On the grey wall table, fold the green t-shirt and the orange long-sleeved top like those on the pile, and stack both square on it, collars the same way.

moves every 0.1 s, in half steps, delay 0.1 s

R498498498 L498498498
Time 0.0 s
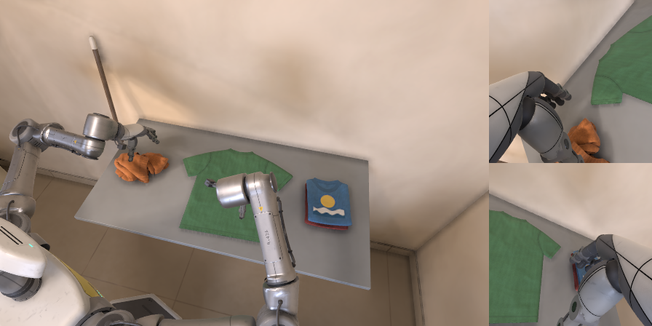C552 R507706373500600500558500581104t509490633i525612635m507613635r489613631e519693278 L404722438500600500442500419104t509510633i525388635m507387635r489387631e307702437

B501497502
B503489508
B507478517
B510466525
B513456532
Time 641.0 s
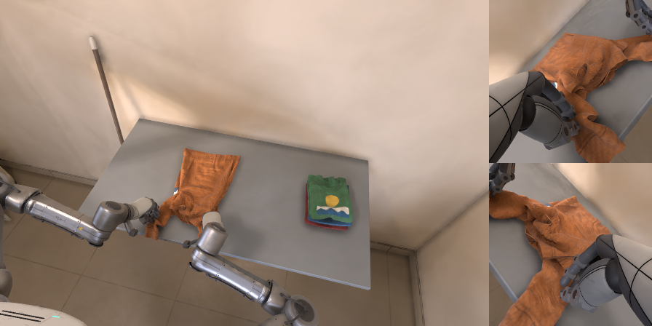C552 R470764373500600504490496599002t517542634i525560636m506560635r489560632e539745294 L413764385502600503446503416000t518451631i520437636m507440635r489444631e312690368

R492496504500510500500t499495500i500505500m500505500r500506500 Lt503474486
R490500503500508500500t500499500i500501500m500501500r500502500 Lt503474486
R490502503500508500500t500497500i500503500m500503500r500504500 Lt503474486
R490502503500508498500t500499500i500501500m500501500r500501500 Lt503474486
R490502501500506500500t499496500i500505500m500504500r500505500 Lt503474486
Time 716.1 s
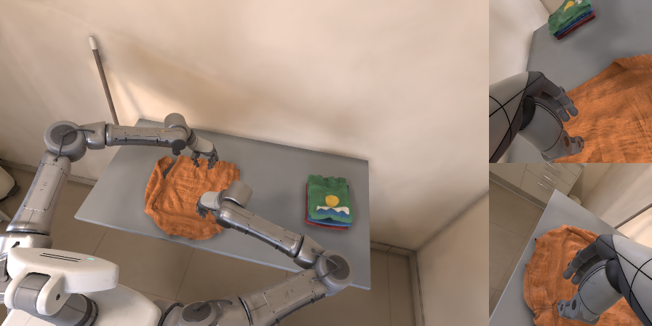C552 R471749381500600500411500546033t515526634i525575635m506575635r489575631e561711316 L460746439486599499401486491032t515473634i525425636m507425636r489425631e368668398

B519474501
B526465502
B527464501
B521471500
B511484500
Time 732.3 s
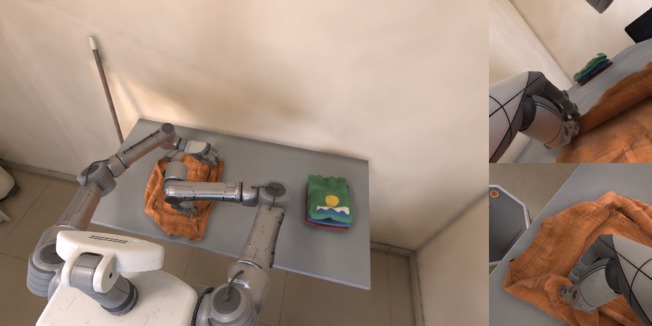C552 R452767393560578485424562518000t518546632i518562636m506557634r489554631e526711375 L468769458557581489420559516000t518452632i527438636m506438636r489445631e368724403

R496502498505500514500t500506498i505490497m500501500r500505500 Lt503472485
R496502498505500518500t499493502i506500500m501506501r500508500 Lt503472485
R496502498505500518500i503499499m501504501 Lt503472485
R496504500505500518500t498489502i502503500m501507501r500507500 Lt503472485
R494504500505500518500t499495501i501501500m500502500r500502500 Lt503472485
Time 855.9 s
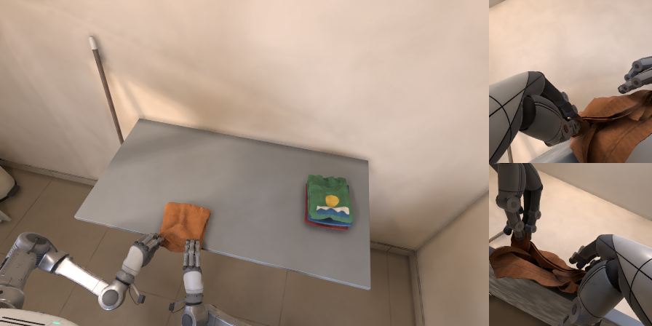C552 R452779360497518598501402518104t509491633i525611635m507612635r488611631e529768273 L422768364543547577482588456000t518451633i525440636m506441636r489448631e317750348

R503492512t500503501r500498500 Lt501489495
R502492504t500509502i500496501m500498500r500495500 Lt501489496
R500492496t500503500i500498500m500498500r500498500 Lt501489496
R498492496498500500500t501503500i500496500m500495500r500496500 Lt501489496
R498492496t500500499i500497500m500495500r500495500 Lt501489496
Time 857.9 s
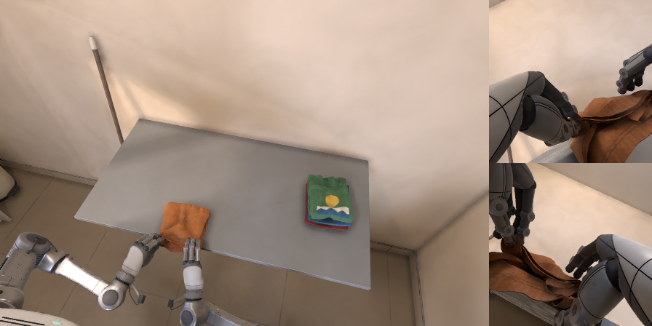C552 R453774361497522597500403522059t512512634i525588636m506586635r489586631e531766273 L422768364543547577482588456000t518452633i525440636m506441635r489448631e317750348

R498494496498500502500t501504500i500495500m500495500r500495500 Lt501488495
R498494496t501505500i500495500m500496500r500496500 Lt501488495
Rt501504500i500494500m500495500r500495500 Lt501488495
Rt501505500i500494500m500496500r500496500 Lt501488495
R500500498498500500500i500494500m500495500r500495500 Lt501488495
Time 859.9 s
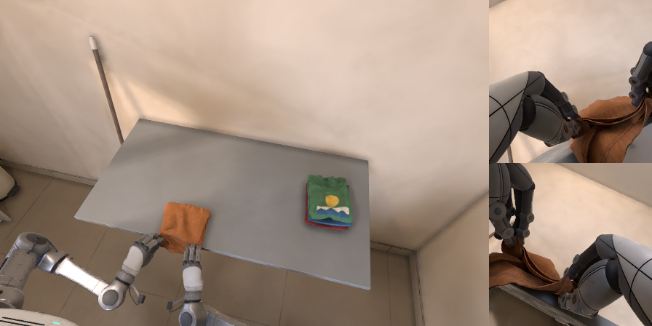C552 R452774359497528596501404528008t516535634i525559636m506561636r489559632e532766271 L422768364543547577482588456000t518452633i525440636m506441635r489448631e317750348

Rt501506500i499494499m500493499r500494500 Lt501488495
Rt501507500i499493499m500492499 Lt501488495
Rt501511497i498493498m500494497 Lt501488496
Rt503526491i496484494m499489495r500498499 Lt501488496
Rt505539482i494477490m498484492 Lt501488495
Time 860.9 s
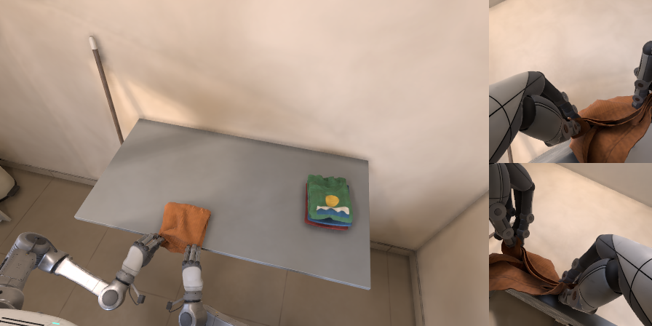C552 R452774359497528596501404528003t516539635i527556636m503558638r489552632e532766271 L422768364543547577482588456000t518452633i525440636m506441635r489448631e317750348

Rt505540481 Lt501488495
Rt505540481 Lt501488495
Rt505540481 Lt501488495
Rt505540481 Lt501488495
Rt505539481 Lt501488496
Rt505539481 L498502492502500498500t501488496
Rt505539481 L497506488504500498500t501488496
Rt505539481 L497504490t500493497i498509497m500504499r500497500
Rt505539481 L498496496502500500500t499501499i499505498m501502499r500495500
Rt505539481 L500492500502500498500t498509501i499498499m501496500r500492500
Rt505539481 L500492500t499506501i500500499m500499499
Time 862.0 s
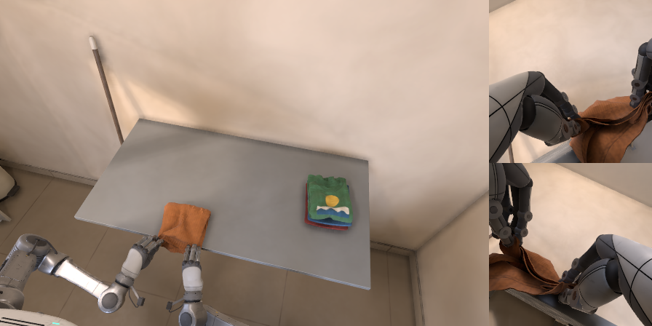C552 R452774359497528596501404528003t516538635i527556636m503558638r489552632e532766271 L421768363543545578483589458000t518453633i525441636m506441635r489445631e317751347

Rt505539481 L500494500502500500500t498509501i500496499m500495500r500493500
Rt505540481 L500494500504500500500t499504501i500498500m500498500r500496500
Rt505539481 L500494498t499506500i500495500m500495500r500494500
Rt505539481 L500492498502500498500t500502500i500498500m500498500r500497500
Rt505539481 L500492496502498498500t499504500i500495500m500495500r500495500
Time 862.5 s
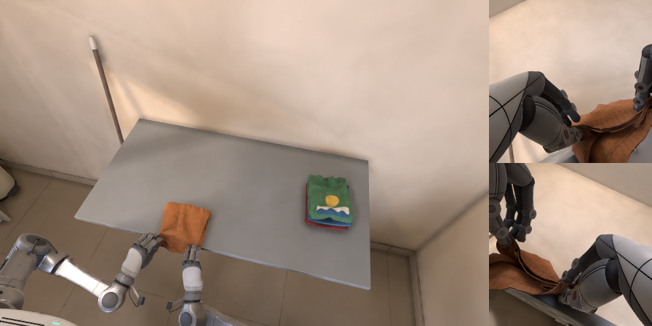C552 R452774359497528596501404528003t516538635i527556636m503558638r489552632e532766271 L421767363543543579483590460010t516463634i525437635m507437635r489436631e317751347

Rt505540481 L498494492t500501500i500498500m500498500r500498500
Rt505540481 L499494490502500500500t499504500i500495500m500496500r500496500
Rt505540481 L499494490504500500500t500502500i500498500m500499500r500499500
Rt505539480 L498494492t499505500i500495500m500496500r500496500
Rt505539480 L498494492502498498500t500502500i500499500m500498500r500498500
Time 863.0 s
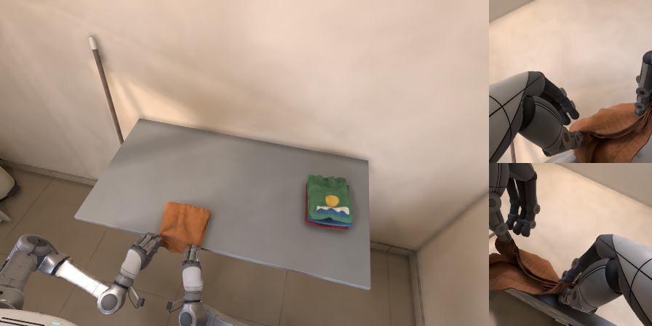C552 R452774359497528596501404528003t516539635i527556636m503558638r489552632e532766271 L421765362543541580484591462020t516467634i525431635m507432635r489431631e318752346

Rt505539481 L498492492502498498500t499504500i500496500m500495500r500495500
Rt505539481 L499494490504498500500t500501500i500499500m500498500r500498500
Rt505539481 L499496488504500500500t499504500i500495500m500495500r500495500e508502502
Rt505539481 L499498486504500498500t500502500i500498500m500499500r500499500
Rt505539481 L501498488506500496500t499505500i500495501m500496501r500496500
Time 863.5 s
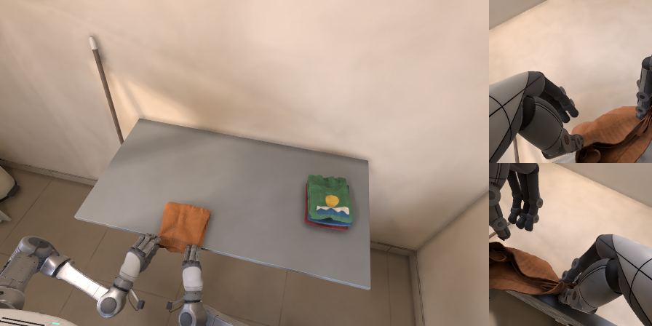C552 R452774359497528596501404528003t517539635i527556636m503558638r489552632e532766271 L421764360542539582485592464027t515471634i525428635m507427635r489426631e319754346

Rt505539481 L501498488506500496500t500502500i500499500m500499500r500499500
Rt505539481 L501500486506500498500t499504500i500496500m500496500r500496500
Rt505539481 L499500486506500498500t500501500i500499500m500499500r500499500
Rt505539481 L499500486506500498500t499504500i500496500m500496500r500496500
Rt505539481 L501500486506500498500t500501500i500499500m500499500r500499500
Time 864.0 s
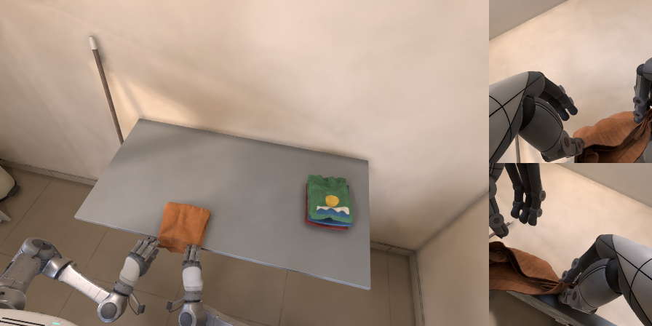C552 R452774359497528596501404528003t517539635i527556636m503558638r489553632e532766271 L421764357543534584487594469037t514476634i525423635m507423635r489422631e320756345

Rt505539481 L501508488506500496500t499504500i500496500m500496500r500496500
Rt505539481 L501516490508500496500t500501500i500499500m500499500r500499500
Rt505539481 L500520492508500496500t499504500i500496500m500496500r500496500
Rt505539481 L502522492508498496500t500501500i500499500m500499500r500499500
Rt505539481 L503522490508498496500t499504500i500496500m500496500r500496500
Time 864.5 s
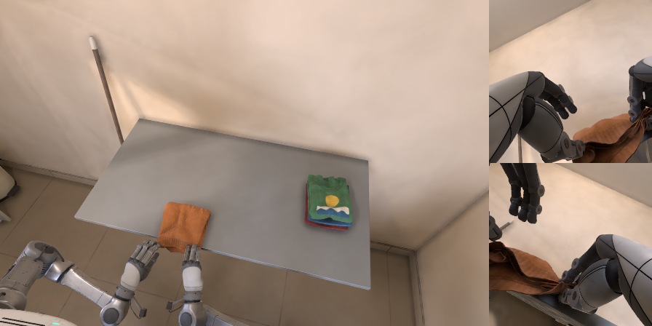C552 R452774359497528596501404528003t517539635i527556636m503558638r489553632e532766271 L421767354544526586490596476045t514480634i525418635m507418635r489418631e322760342

Rt505539481 L501522490508498496500t500501500i500499500m500499500r500499500e505518482
Rt505539481 L500522492508500496500t499504500i500496500m500496500r500496500e501520480
Rt505539481 L500522494508500498500t500501500i500499500m500499500r500499500e499518480
Rt505539481 L502524502t499504500i500496500m500496500r500496500
Rt505539481 L503526512502500500500t500501500i500499500m500499500r500499500
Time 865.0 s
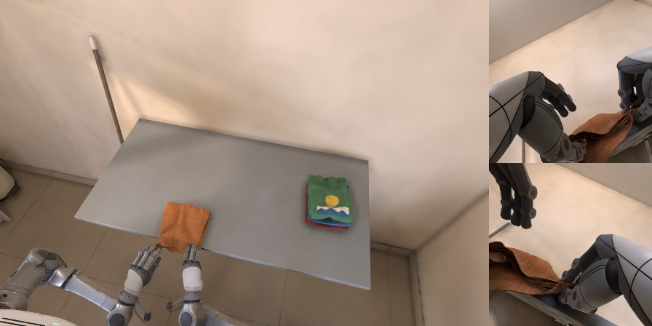C552 R452774359497528596501404528003t517539635i527556636m503559638r489553632e532766271 L422772352544519588493598482052t513483634i525415635m507415635r488414631e323764338

Rt505539481 L505528518t499504500i500496500m500496500r500496500
Rt505539481 L505526518t500501500i500499500m500499500r500499500
Rt505539481 L505526518t499504500i500496500m500496500r500496500
Rt505539481 L503524516t499507500i500494500m500494500r500494500
Rt505539481 L501516510t498510499i500491500m500491500r500491500
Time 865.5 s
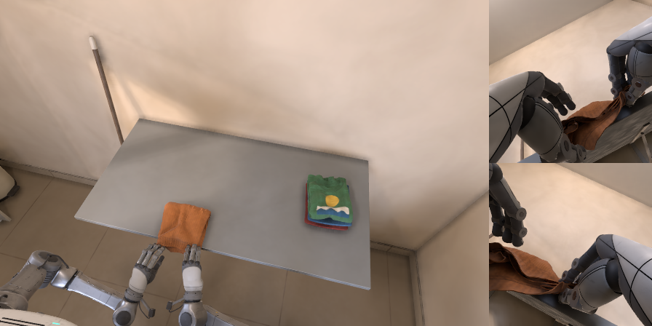C552 R452774359497528596501404528003t517539635i527556636m503559638r489553632e532766271 L423779357544518588493598484058t513486634i525412635m507412635r488411631e324765337

Rt505539481 Lt498511499i500490500m500489500r500489500
Rt505539481 Lt498511500i500489500m500489500r500489500
Rt505539481 Lt498511500i500489500m500489500r500489500
Rt505539481 Lt498511500i500490500m500489500r500489500
Rt505539481 Lt499507499i499496500
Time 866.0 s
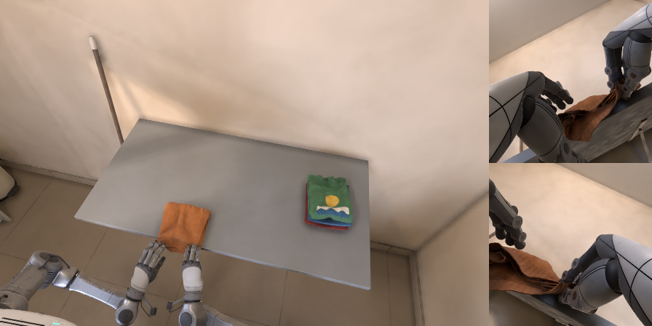C552 R452774359497528596501404528003t517539635i527556636m503559638r489553632e532766271 L423782358544518588493598483090t510502634i525396635m507396636r488395631e324765337

Rt505539481 Li500497500
Rt505539481 L500498502
Rt505539481 L501498510
Rt505539481 L503498518
Rt505539481 L505498520500502498500
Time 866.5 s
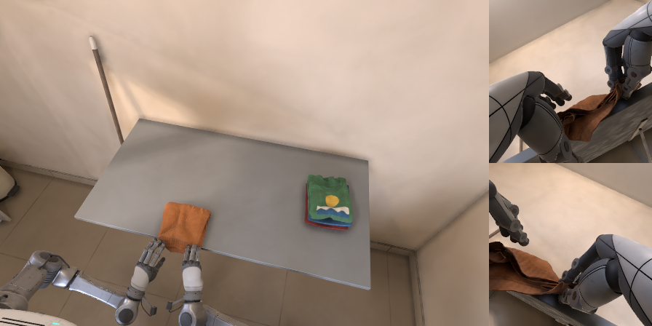C552 R452774359497528596501404528003t517539635i527556636m503559638r489553632e532766271 L423781359544518588493598483104t509509633i525389635m507388636r488388631e324765337

Rt505539481 L505498520
Rt505539481 L503498520500502500500e503488514
Rt505539481 L503496520e503486516
Rt505539481 L505492522
Rt505539481 L505490522
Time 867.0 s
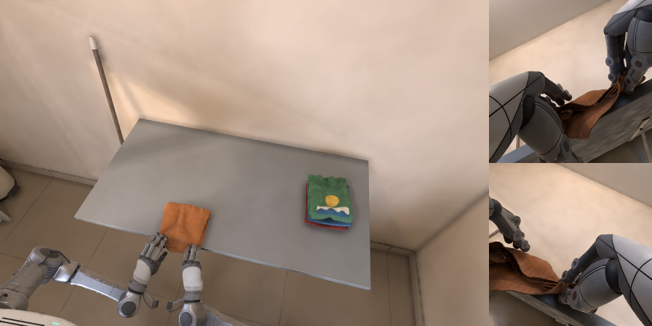C552 R452774359497528596501404528003t517539635i527556636m503558638r489553632e532766271 L425781366545518587493598483104t509510633i525389635m507388636r488388631e325762341

Rt505539481 L505490522
Rt505539481 L505490516t500497501i500502500m500502500r500503500
Rt505539481 L502490508t500495501i499500500m499500500r500505500
Rt505539481 L500490500t500486502i499505501m500503500
Rt505539481 L498490496498500500500t500497500i500502500m500502500r500501500
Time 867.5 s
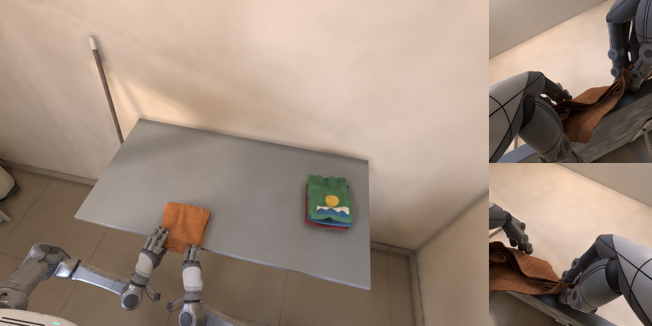C552 R452774359497528596501404528003t517539635i527556636m503558638r489553632e532766271 L426779370545518588493598483101t509507634i525390636m507389636r488391631e325761343

Rt505539481 L498490496t500498500i500504500m500504500r500503500
Rt505539481 L498490496t500501499i500502499m500504500r500505500
Rt505539481 L498492496500500502500i500503500m500504500
Rt505539481 L498492496t500498500i500504500m500505500r500505500
Rt505539481 L498492496t501497500i500505500m500505500r500505500
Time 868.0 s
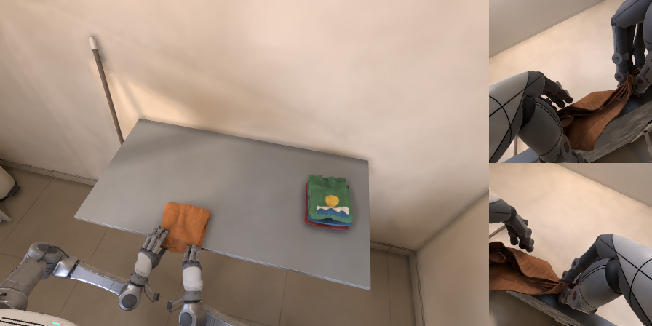C552 R452774359497528596501404528003t517539635i527556636m503559638r489553632e532766271 L426777369545519587492598482089t510501634i524396636m507395636r488397631e324760343

Rt505539481 L500492496498500500500t501496500m500505500r500505500
Rt505539481 L500492496i500504500m500505500r500505500
Rt505539481 L498494494t501497500i500504500m500505500r500505500
Rt505539481 L498494494t501497500i500504500m500505500r500505500
Rt505539481 L498494494498500500500t501496500i500504500m500505500r500504500
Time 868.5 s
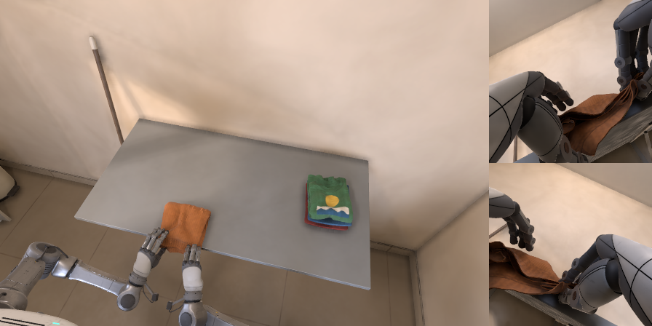C552 R452774359497528596501404528003t517539635i527556636m503559638r489553632e532766271 L425775368545520587492598481077t511496634i524403636m506403635r488405631e323760343

Rt505539481 L498494496t501494500i500504500m500505500r500505500
Rt505539481 L498494496t501496500i500504500m500505500r500504500
Rt505539481 L500494496500500502500t501496500i500504500m500505500r500505500
Rt505539481 L500494496t501496500i500504500m500505500r500504500
Rt505539481 L498496494t501496500i500504500m500505500r500505500
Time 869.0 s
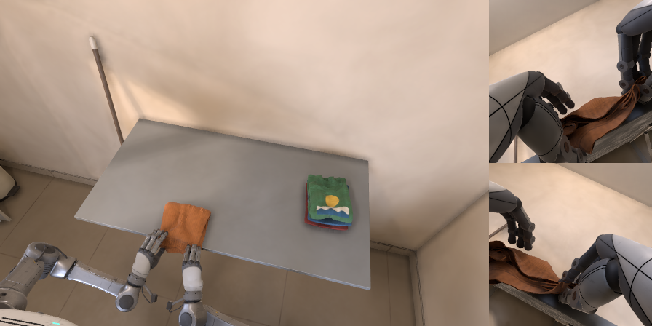C552 R452774359497528596501404528003t517539635i527556636m503559638r489553632e532766271 L425774368545522587491598480065t512490634i524408636m506410636r489411631e323759343

Rt505539481 L498496494498500500500t501496500i501504500m500505500r500504500e502496506
Rt505539481 L498494496t501496500i501505500m500505500r500505500
Rt505539481 L498494496t501496500i500505500m500505500r500504500
Rt505539481 L498496496t501494500i500505500m500505500r500505500
Rt505539481 L498498496498500500500t501496500i500505500m500505500r500504500
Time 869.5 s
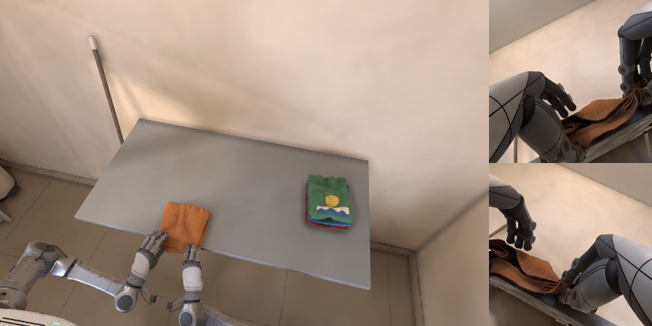C552 R452774359497528596501404528003t517539635i527556636m503559638r489553632e532766271 L425773367544523587491597479050t513484634i525416636m506418636r489419631e322759343

Rt505539481 L498498498498500502500t501494500i500505500m500506500r500505500
Rt505539481 L500498498498500502500i500506500
Rt505539481 L500500498t501494500i500506500m500506500r500505500
Rt505539481 L500500496498500500500i500506500
Rt505539481 Lt501494500i500506500m500505500r500505500
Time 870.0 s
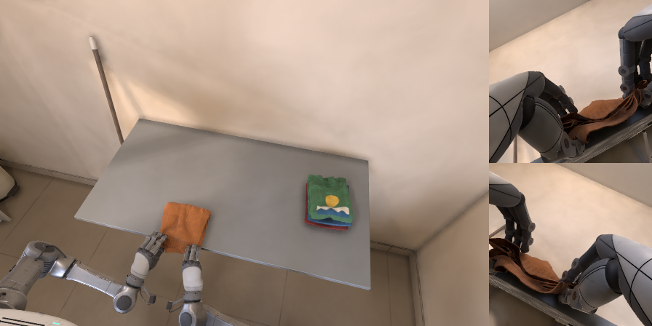C552 R452774359497528596501404528003t517539635i527556636m503559638r489553632e532766271 L425773366544525586490597477035t514476634i525425636m506426636r489425631e322759343

Rt505539481 L498498498498500502500i500505500
Rt505539481 L498500498498500502500t501496500i500506500m500505500r500505500
Rt505539481 Lt501496500
Rt505539481 L498500496498500500500t501496500i500506500m500505500r500505500
Rt505539481 Lt501496500r500504500
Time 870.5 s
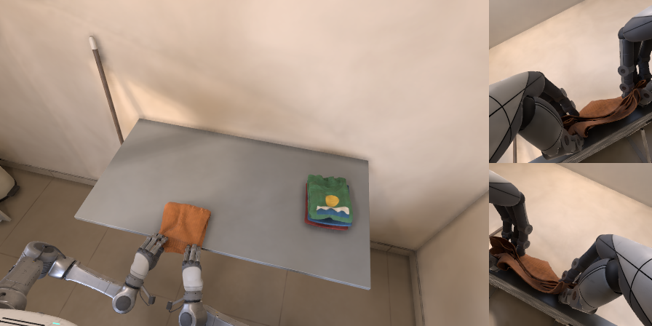C552 R452774359497528596501404528003t517539635i527556636m503559638r489553632e532766271 L425773366544526586489596476022t515471634i525432636m506432636r489431631e322759343

Rt505539481 L498500498t501494500i500505499m500505499r500505500
Rt505539481 Lt501496500r500504500
Rt505539481 L500500498t501495500i500506500m500506500r500505500
Rt505539481 L500500496498500502500t501495500i500504500r500505500
Rt505539481 L498500496i500505500m500505500r500505500
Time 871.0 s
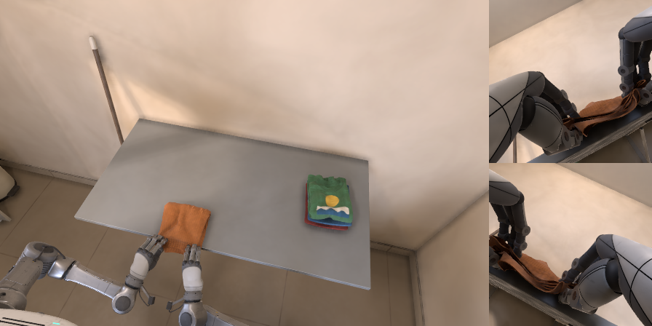C552 R452774359497528596501404528003t517539635i527556636m503559638r489553632e532766271 L425774366544527586489596475011t516465634i525438635m506438635r489438632e321759343

Rt505539481 L498500498t501494500i500506500m500507499r500506500
Rt505539481 Lt501493500m500507499r500506500
Rt505539481 Lt501494499i499508498m500508498r500506500
Rt505539481 Lt502485496i497510497m500506497r500505499
Rt505539481 Lt504470489i495517493m499511495
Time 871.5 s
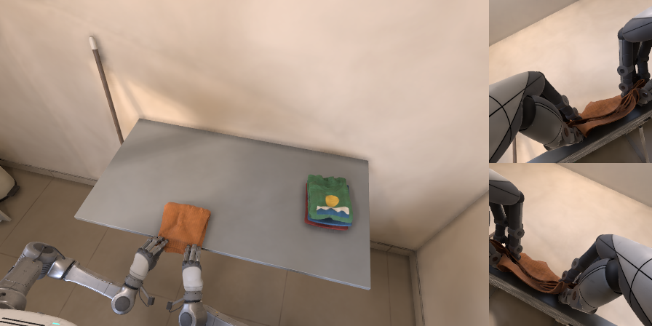C552 R452774359497528596501404528003t517539635i527556636m503559638r489553632e532766271 L424774365544528585489596474006t516464636i526443637m507441637r489445632e321759343

Rt505539481 Lt506458481i494524489m499514492
Rt505539481 Lt506458480i494525488m499515492
Rt505539481 Lt505460480m498515492
Rt505539481 Lt505460480i494526488
Rt505539481 Lt505460480r500508496
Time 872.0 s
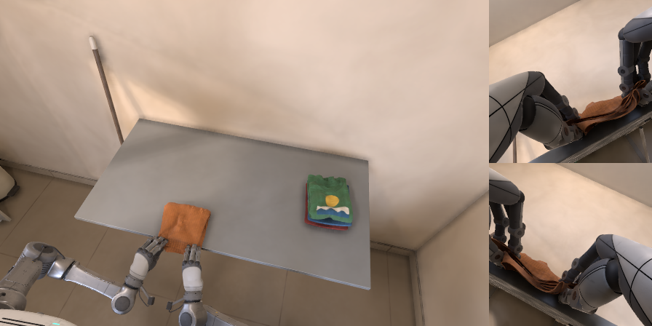C552 R452774359497528596501404528003t517539635i527556636m503559638r489553632e532766271 L424773365544528585489596474003t517461635i526443637m509441637r488446633e321759343

Rt505539481 Lt505460480i492525488
Rt505539481 Lt505460480m501516492
R500502500t505539481 Lt505460480
Rt505539481 Lt505460480
Rt505539481 Lt505460480r501505498
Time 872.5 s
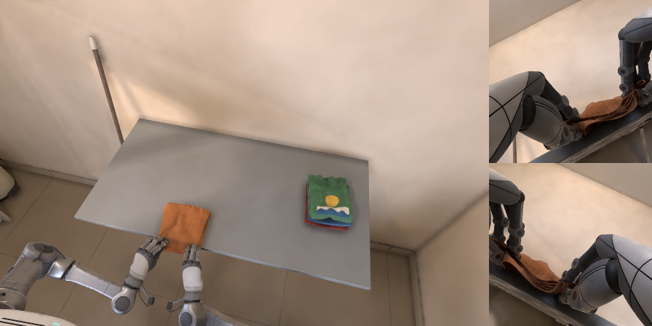C552 R452774359497528596501404528003t517539635i527556636m503558638r489553632e532766271 L424773366544528585489596474002t517461635i526443637m510441637r488448631e321759343

R500500498t505539481 Lt505460480
R500490498496500500500t505539481 L500492498496500502500t505460480
R500480498492500500500t505539481 L500480496492500504500t505460480
R498472496490500501500t505539481 L500472496492500504500t505460480
R498466496490500501500t505539481 L500470496492502504500t505460480
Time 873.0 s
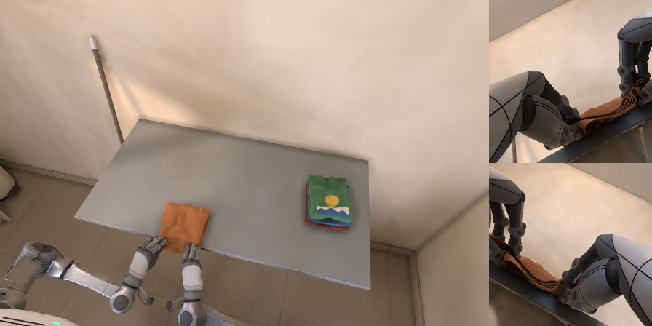C552 R452771359497532595501405532002t517539635i527556636m503558638r489552631e533765271 L424770365543532584487595470002t517461635i526444636m510441637r489451630e320758343

R500462504488500501500t505539481i492476489e512486509 L500464502488502505500t505460480e493478516
R503458512484498501500t505539481e513480515 L501460512484500505500t505460480e493472520
R503456516482498501500t505539481e513480517 L503456518484500507500t505460480e495470522
R503454516482498501500t505540481e511482519 L505456516484502507500t505460480e493470520
R505454516482500501500t505540481e509482523 L505454516484502507500t505460480e495470522
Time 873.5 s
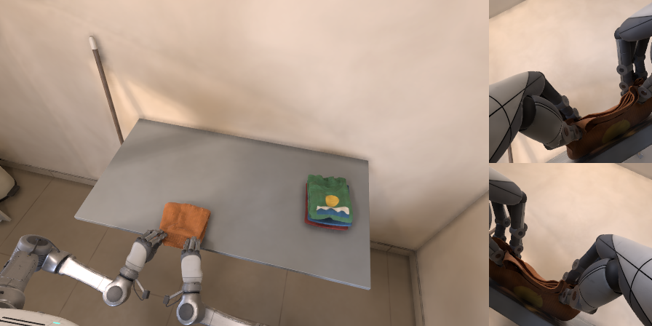C552 R453762362496545589501411545002t516538635i526555636m503558637r489552631e535762273 L425762368542545579482589459002t517461635i526444636m510441637r489452630e318753347

R505454516482500501500t505540481e508482527 L503456516484502507500t505460480e497470522
R503456516482498501500t505540481e508480531 L503456516484502507500t505459480e499468524
R503456518484498501500t505540481e508476535 L503456516484502507500t505459480e499466524
R505462520482500503500t505540481m502484492e506472536 L505460520484502507500t505459480e499464522
R505466522482500503500t505540481e506470538 L505466522482502505500t505459480e499462522
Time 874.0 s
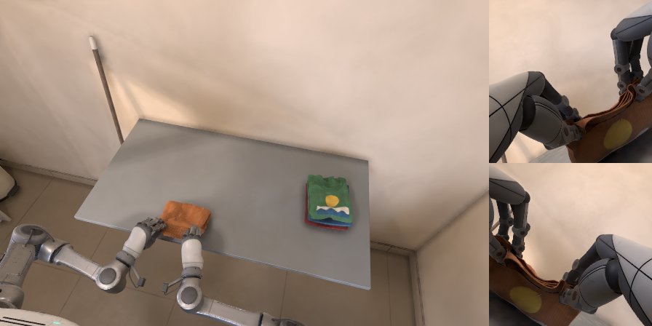C552 R454752367494559581502419559002t516538635i526555636m503558637r489552631e538756280 L426752373540559570476580446002t517461635i526444636m510442637r489452630e318744353

R505468524482498501500t505540481 L505468524482502505500t505459480
R505468524482498501500t505540481 L504470526484502507500t505459480
R504468526482498503500t505540481 L504470526484502507500t505459480
R504470526482498503500t505540481 L504468526484502507500t505459480
R505470524482498501500t505540481 L505468524482502507500t506459480
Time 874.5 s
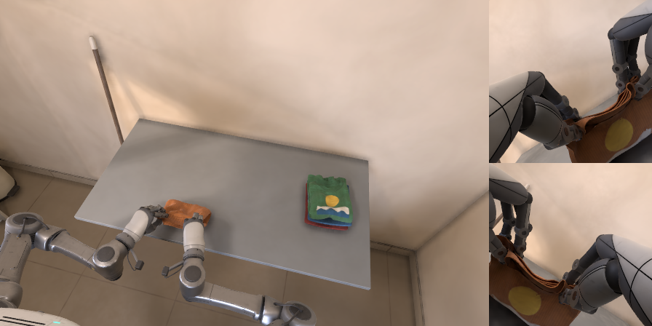C552 R455745373491572569502431572002t516538635i526555636m502557637r489551631e540748290 L428745380537572558470569434002t516461635i526444636m510442637r489452630e317734358

R507468524482498501500t505540481 L505468524482502507500t506459480e499448522
R507468524482498501500t505540481 L505468524484502505500t506459480e501446520
R504470526482498501500t505540481 L504468526484502505500t506459480
R504470526480500503500t505540480 L504470526482502507500t506459480
R506470528480500503500t505540480e506440534 L504470528482502507500t506459480
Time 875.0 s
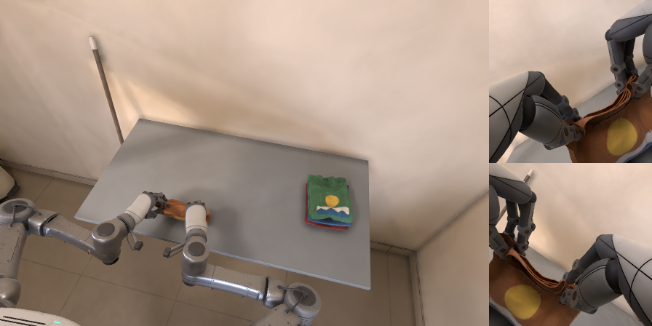C552 R457737381488584554501446584002t516538635i526555636m502557637r489551631e542733302 L429737387533584543465554423002t516462635i526444636m510442637r489452630e317719364

R506470528480500503500t505540480 L506470528480500507500t506459480
R506470530480500503500t505540481 L506470530480500507500t506459480
R506470530478498503500t505540481 L506470530480502507500t506459480
R506470530478498501500t505541480 L506470530482502507500t506459480
R506470528480500501500t505541480 L506472528482500507500t506459480
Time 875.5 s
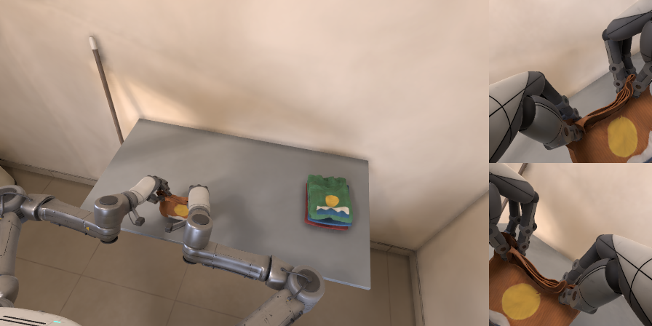C552 R458730389486592536501464593002t516538635i525555636m502557637r489551631e542718309 L431730395528592527461536415002t516462635i526444636m510442637r489452630e318705367

R506472528480500503500t505541480 L506472528480500507500t506459480e513444511
R505466522482500503500t505541480 L505464522484500505500t506459480e512444509
R503460514486500503500t505541480e495474516 L503458516488500505500t506459480e510454505
R503456510490500501500t505541480e495454516 L501458510490500503500t506459480
R501460510490500499500t505541480 L501458510488500503500t506459480
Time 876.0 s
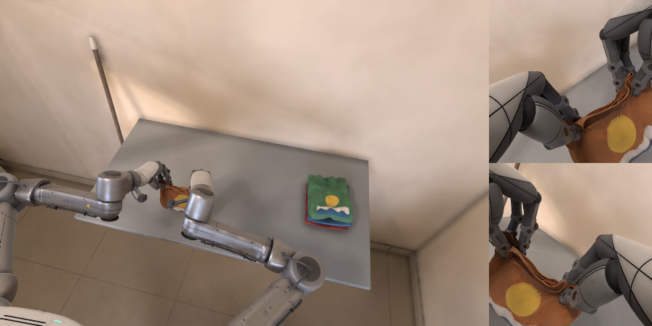C552 R459722394484596522502478598002t516538635i525555636m502556637r489551631e541707315 L432722400524596513460522411002t516462635i526444636m510442637r489452630e321692369

R503458510488500499500t505541480 L501458510488500503500t506459480
R501460512488500501500t505541480 L503458510490500505500t506459480
R501458512490500501500t505541480 L503460512490500505500t506458480
R503460510490500501500t505541480 L503460510490502503500t506458480m495516492
R502472504492500502500t505541480 L502472506t506458479
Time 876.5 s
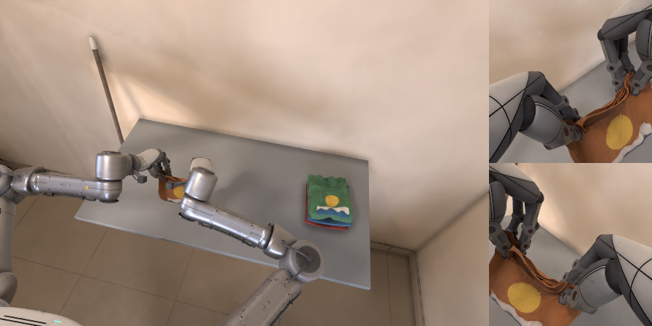C552 R460712397483598511502489599002t516538635i525554636m502556637r489551631e538696319 L433712403520598503458511410002t516462636i526445636m508442637r489452630e324683370

Rt505541480 L500488500498500502500t506458480
R498498498t505541480 L498498498t506458479
Rt505541480 Lt506458480
Rt505541480 Lt506458480
Rt505541480 Lt506458480
